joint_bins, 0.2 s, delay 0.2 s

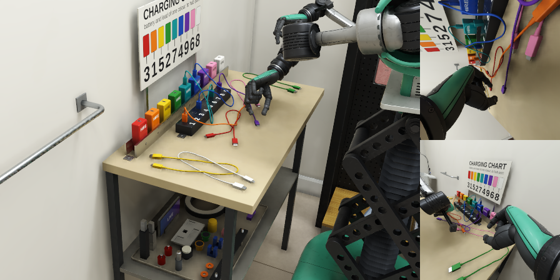R joints 8 28 22 96 89 -82 -36, 460 -298 162, 6 62 -78, 79 45 42, 8, tips 15 30 124, 16 64 125, 6 43 74, -10 40 66, -21 40 59. L joints 75 -8 -112 64 49 -115 84, 429 40 43, -30 69 -66, -92 -40 0, 13, tips 15 -27 125, 15 -67 125, 6 -44 75, -10 -40 66, -22 -39 60. Torso joints 309. Base. Camera 23 1407 744, 33 -80 -50, -92 -40 4

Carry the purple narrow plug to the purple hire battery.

128 128 128 128 128 128 128 21 128 128 128 128 128 128 128 128 128 128 128 128 128 128 128 120 126 132 119 118 130 124 34 128 128 128 128 128 128 128 128 128 128 128 128 128 128 128 128 128 128 128
